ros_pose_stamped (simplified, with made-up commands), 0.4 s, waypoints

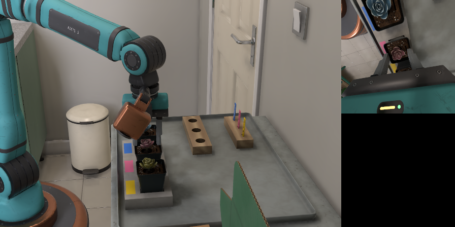R 491 -393 109, 1 0 -100, 99 -11 1, 49. Camera 395 -1440 651, 14 90 -41, 99 -15 -1
pose: {position: {x: 0.4914, y: -0.3926, z: 0.1093}, orientation: {x: 0.746, y: 0.666, z: 0.002, w: 0.001}}
gripper: {position: 0.0491}

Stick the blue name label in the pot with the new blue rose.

pose: {position: {x: 0.5005, y: -0.3847, z: 0.2044}, orientation: {x: 0.744, y: 0.669, z: -0.002, w: -0.001}}
gripper: {position: 0.0206}
